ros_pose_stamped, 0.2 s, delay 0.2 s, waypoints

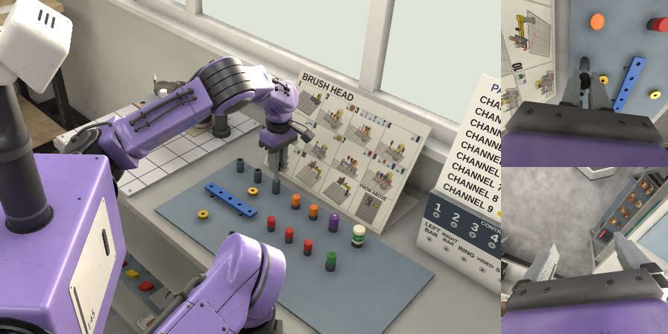R 380 -188 333, 0 0 -100, 0 100 0, 94. L 433 584 103, 0 0 -100, -71 -70 -1, 18. Base. Camera 398 -591 1001, -3 79 -61, 100 3 0
right_pose: {position: {x: 0.3803, y: -0.1881, z: 0.3333}, orientation: {x: -0.001, y: 1.000, z: 0.000, w: 0.000}}
right_gripper: {position: 0.0940}
left_pose: {position: {x: 0.4330, y: 0.5838, z: 0.1029}, orientation: {x: -0.923, y: 0.386, z: -0.001, w: 0.003}}
left_gripper: {position: 0.0182}
base: {forward: 0.0000, left: 0.0000, turn_left: 0.000}

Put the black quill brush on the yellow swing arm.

right_pose: {position: {x: 0.3798, y: -0.1883, z: 0.3341}, orientation: {x: -0.001, y: 1.000, z: 0.000, w: 0.000}}
left_pose: {position: {x: 0.4164, y: 0.5914, z: 0.1760}, orientation: {x: -0.923, y: 0.384, z: -0.004, w: -0.001}}
left_gripper: {position: 0.0002}
base: {forward: 0.0001, left: 0.0000, turn_left: 0.000}
